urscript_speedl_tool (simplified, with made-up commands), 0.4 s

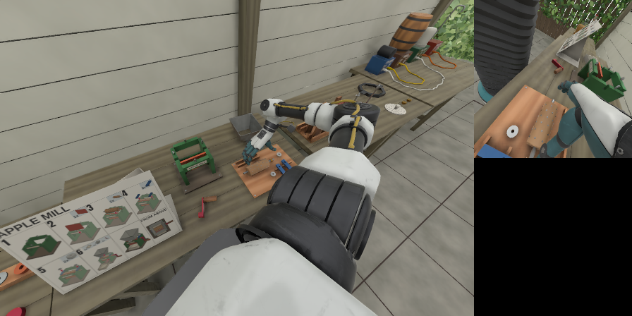R 123 611 484, 13 98 -17, -86 3 -51, 96, tips 15 -32 111, 21 125 112, 4 125 113, -13 125 109, -29 121 88. Base. Head -50 51. Camera 1495, 0 79 62, 100 -1 0

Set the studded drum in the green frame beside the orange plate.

speedl(in_tool([-0.045, 0.008, 0.037, -0.04, -0.05, 0.03]), a=5)
rq_move(0)
set_thumb([0.001, 0.013, 0.006])
set_index([0.000, -0.013, 0.007])
set_middle([0.001, -0.007, 0.002])
set_ring([0.000, 0.000, 0.000])
set_little([-0.001, -0.003, 0.002])
set_base([0.000, 0.000, 0.000])
set_head([0.00, 0.00])
